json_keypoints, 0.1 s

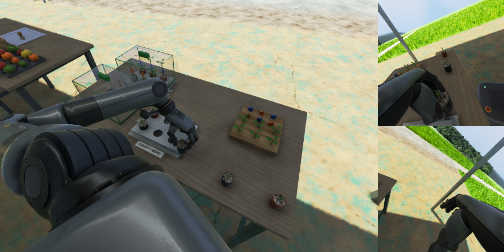R 513 -304 1319, 0 0 -100, 100 0 0, 96, tips 17 -13 122, 29 106 123, 6 107 125, -18 107 121. L 301 357 915, -20 -17 -97, -64 77 0, 33, tips 17 -21 123, 26 -71 124, 6 -70 125, -13 -41 58. Base. Head 52 50. Camera 98 60 1446, 40 50 -77, 78 -62 0
{"right": {"points": [513.4, -303.8, 1438.8, 455.4, -303.7, 1318.8, 571.4, -303.7, 1318.8], "thumb": [16.8, -12.7, 121.9], "index": [29.1, 106.0, 123.5], "middle": [5.6, 107.0, 124.6], "ring": [-18.0, 106.8, 121.1]}, "left": {"points": [324.1, 377.3, 1030.8, 283.6, 377.2, 914.8, 317.4, 336.8, 915.0], "thumb": [16.5, -21.1, 123.2], "index": [25.7, -70.6, 124.4], "middle": [5.6, -70.1, 124.5], "ring": [-13.4, -41.1, 58.0]}, "base": [0.0, 0.0, 0.000], "head": [0.899, 0.873]}

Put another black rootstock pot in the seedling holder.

{"right": {"points": [513.7, -303.7, 1438.8, 455.6, -303.7, 1318.8, 571.6, -303.7, 1318.7]}, "left": {"points": [314.7, 427.5, 1035.1, 279.2, 418.0, 919.3, 307.0, 391.7, 919.2], "thumb": [17.3, -31.5, 121.3], "index": [25.7, -65.7, 123.4], "middle": [5.6, -65.8, 122.8], "ring": [-13.3, -41.1, 57.9]}, "base": [-0.1, 0.0, 0.000]}
